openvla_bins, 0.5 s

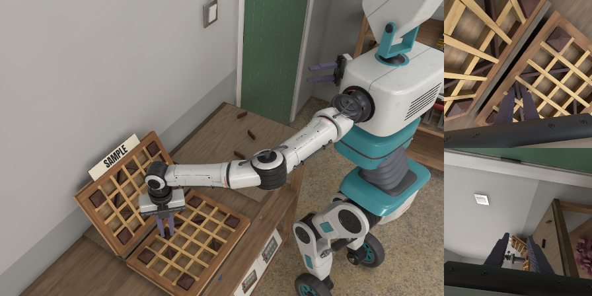R 370 -305 1610, -97 17 -18, 0 73 69, 45. L -174 263 1225, 0 73 68, 98 -14 15, 18. Base. Camera 1070, 0 -73 -68

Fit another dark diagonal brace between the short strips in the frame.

128 128 128 128 128 128 89 128 126 126 128 128 128 0 128 128 128
